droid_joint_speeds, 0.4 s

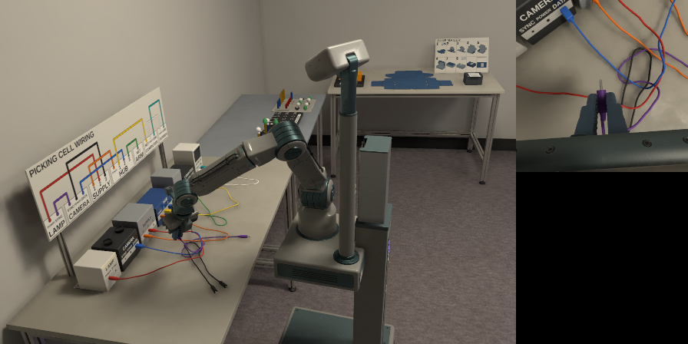R joints -91 36 -58 103 6 46 64, 472 323 142, 40 -21 -89, -46 -89 1, 11. Torso joints 483. Base. Camera -282 1405 980, 34 -83 -44, -94 -34 -8

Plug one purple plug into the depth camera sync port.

[0.94, 0.20, 0.84, -0.35, 0.13, -0.58, -1.16, 1.00, 0.000, 0.000, 0.000, 0.000]
